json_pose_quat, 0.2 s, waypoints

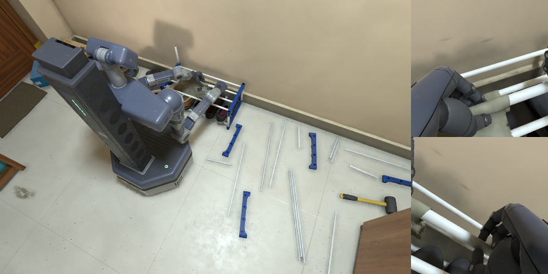R 592 -221 251, 40 4 -92, 92 0 40, 2, tips 18 34 106, 19 58 107, 6 45 63, -10 43 56, -22 42 51. L 586 -86 253, 1 -50 -87, -100 -2 0, 3, tips 16 -35 125, 21 -57 127, 4 -49 125, -12 -47 122, -28 -49 109. Base. Camera -406 -697 1586, 40 26 -88, 46 -89 -5
{"right": {"position": [0.592, -0.221, 0.251], "rotation": [0.129, 0.688, 0.697, 0.159], "gripper": 0.002, "thumb": [0.018, 0.034, 0.106], "index": [0.019, 0.058, 0.107], "middle": [0.006, 0.045, 0.063], "ring": [-0.010, 0.043, 0.056], "little": [-0.022, 0.042, 0.051]}, "left": {"position": [0.586, -0.086, 0.253], "rotation": [0.181, 0.689, -0.677, 0.185], "gripper": 0.003, "thumb": [0.016, -0.035, 0.125], "index": [0.021, -0.057, 0.127], "middle": [0.004, -0.049, 0.125], "ring": [-0.012, -0.047, 0.122], "little": [-0.028, -0.049, 0.109]}, "base": [0.000, 0.000, 0.000]}

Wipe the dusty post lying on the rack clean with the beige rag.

{"right": {"position": [0.592, -0.227, 0.251], "rotation": [0.130, 0.688, 0.695, 0.160], "gripper": 0.000, "thumb": [0.020, 0.053, 0.096], "index": [0.023, 0.039, 0.094], "little": [-0.021, 0.041, 0.051]}, "left": {"position": [0.587, -0.085, 0.252], "rotation": [0.179, 0.690, -0.677, 0.184], "gripper": 0.000, "thumb": [0.016, -0.054, 0.119], "index": [0.020, -0.043, 0.122], "middle": [0.004, -0.046, 0.123], "ring": [-0.012, -0.046, 0.122]}}
